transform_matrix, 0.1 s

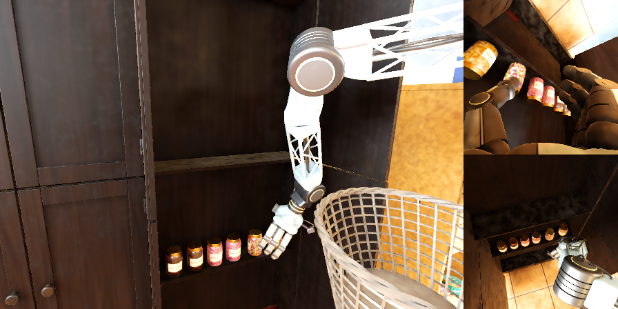R 690 -268 654, 45 -7 -89, 1 100 -7, 83, tips 0 -54 176, 30 51 178, 0 52 179, -30 51 178. Camera 507 642 1198, 36 -91 -21, -93 -37 1
matrix: -0.893 0.006 0.451 0.690 -0.027 0.997 -0.066 -0.268 -0.450 -0.071 -0.890 0.654; gripper: 0.083; thumb: 0.000 -0.054 0.176; index: 0.030 0.051 0.178; middle: 0.000 0.052 0.179; ring: -0.030 0.051 0.178

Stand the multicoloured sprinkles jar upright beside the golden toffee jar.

done
